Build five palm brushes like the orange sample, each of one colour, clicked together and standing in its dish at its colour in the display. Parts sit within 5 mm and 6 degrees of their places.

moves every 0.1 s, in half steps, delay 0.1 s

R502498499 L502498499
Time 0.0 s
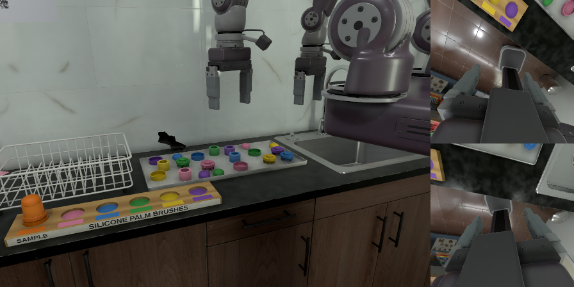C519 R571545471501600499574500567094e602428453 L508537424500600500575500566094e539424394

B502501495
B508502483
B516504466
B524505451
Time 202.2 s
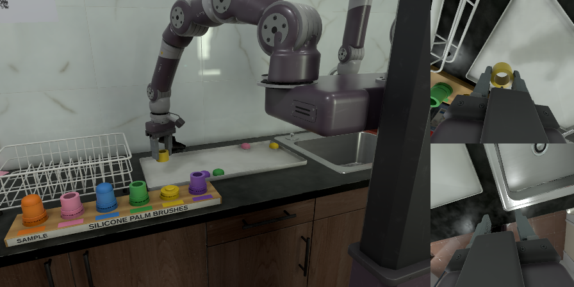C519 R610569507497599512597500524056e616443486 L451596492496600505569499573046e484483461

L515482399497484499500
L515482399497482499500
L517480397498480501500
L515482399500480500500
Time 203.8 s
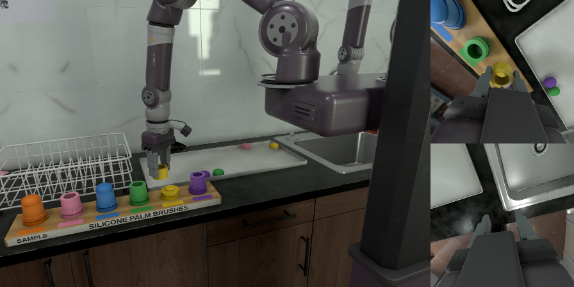C519 R610569507497599512597500524056e616443486 L457593451495600502546500589046e478468439

L528506484
L529510481
L524512485
L518514491
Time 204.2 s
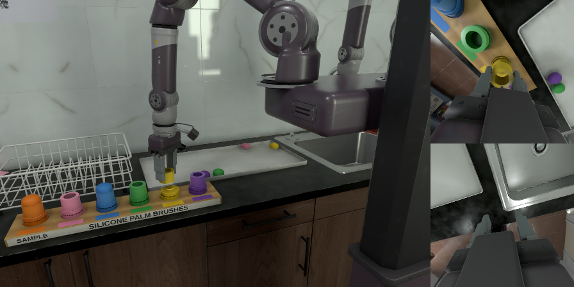C519 R610569507497599512597500524056e616443486 L462595448495600502546500589046e479469439

L509518495
L503520497
L502518499
L502514499
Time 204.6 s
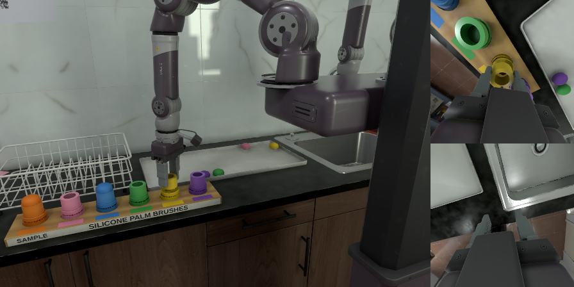C519 R610569508497599512597500524056e616443486 L464599447496600502546500589046e478472439

L502514499
L502516499
L503516497
L503522497
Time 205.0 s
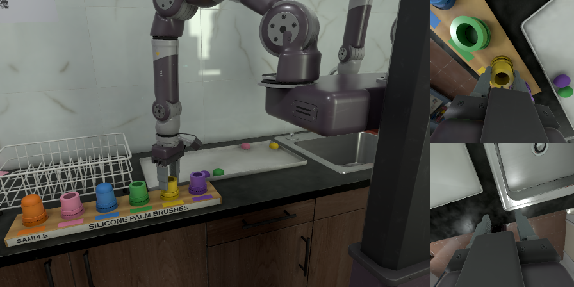C519 R610569507497599512597500524056e616443486 L464601447495600502546500589046e477475440

hold
L501520497
hold
hold
L503510497
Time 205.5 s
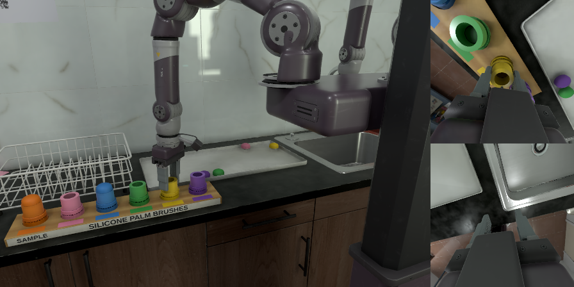C519 R610569507497599512597500524056e616443486 L464602447495600503546500589046e477476440

L503502497
hold
L503502497499500498514
hold
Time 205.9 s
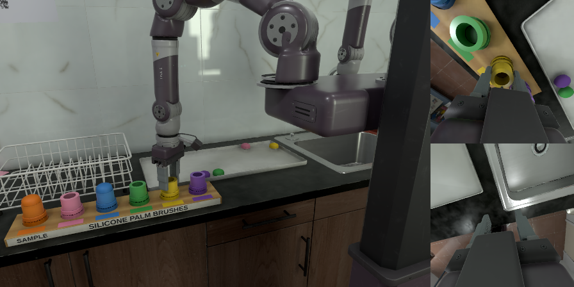C519 R610569508497599512597500524056e616443486 L464602447495600502546500589046e477475440

hold
hold
L502494499
L502476499
Re499500498 L504452501501500502500e506456500
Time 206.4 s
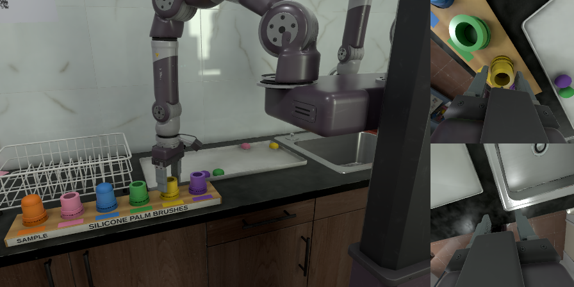C519 R610569508497599512597500524056e616443486 L464601447496600502546500589060e478473440

L511430513501506502500
L520420533501512504500
L536440559504522505500
L550466582505532507500
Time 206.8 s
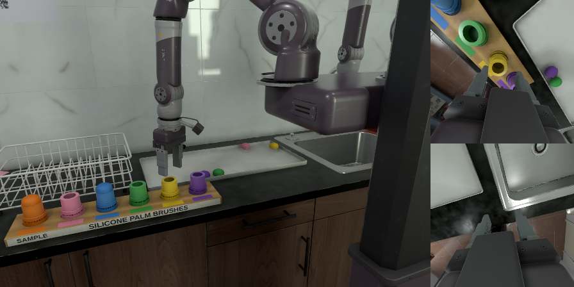C519 R610569507497599512597500524056e616443485 L466588451494600503550500587060e482462441

L555484595505536507500
L556494599506536506500
L559496600506534506500
L561496600509534507500
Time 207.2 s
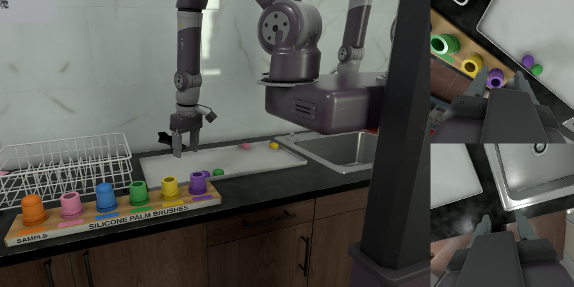C519 R610569508497599512597500524056e616443485 L478583472490599510572500569060e496458455

L561498600509534507500
L561500600508530506497
L562504599508528506497
L561506601510528505500
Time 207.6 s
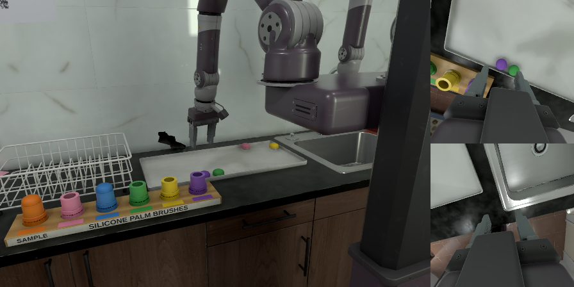C519 R610569508497599512597500524056e616443485 L488583491489598517585500553057e505460464

L561506601510526505500
L563508601510524503500
L563510601510524503500
L561510600512522504500
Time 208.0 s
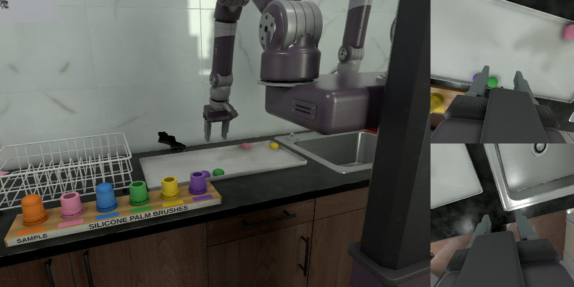C519 R610569508497599512597500524056e616443485 L501585513491596525594500535057e515465473

L562512597511518502500
L561514595511518502500
L559518596511516502500
L559520596511516502500
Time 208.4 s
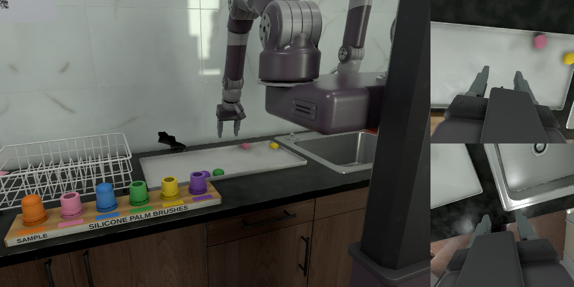C519 R610569508497599512597500524056e616443485 L513589534493594534598500521057e523473480

L560522593511514502500
Re498500501 L560524591511514500500e535568532
L554528587511512500500e532574529
L548530576509510501500e526588514
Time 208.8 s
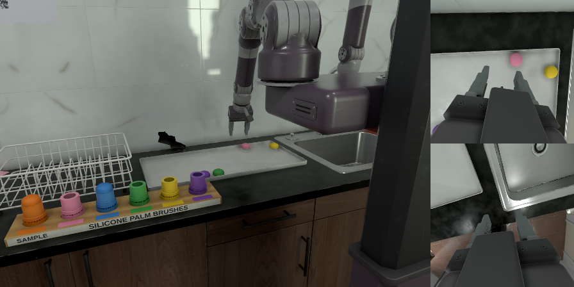C519 R610569508497599512597500524056e616443485 L525594555496591541600500510057e531487487

L532528550506508500500
L514524523506504500500
L506518504
L501510497
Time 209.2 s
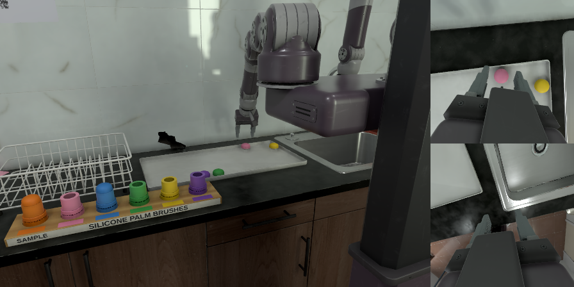C519 R610569508497599512597500524056e616443485 L532600567498589545600500505057e535502488

hold
hold
hold
hold
hold
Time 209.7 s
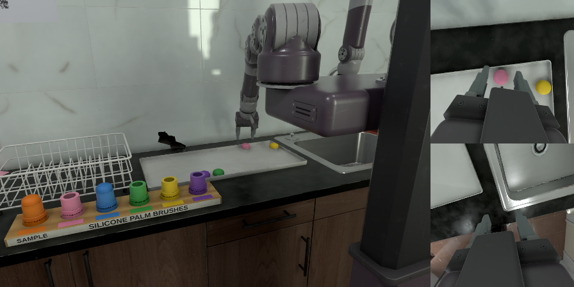C519 R610569508497599512597500524056e616443485 L532602567498589545600500505057e535504488

hold
L497498497
hold
L499498496
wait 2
L504512492
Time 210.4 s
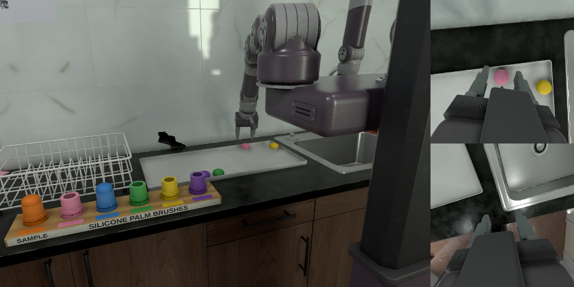C519 R610569508497599512597500524056e616443485 L532602566498589545600500505057e535504488

L506524487500502500500
L503530490
L501528496
L499518498
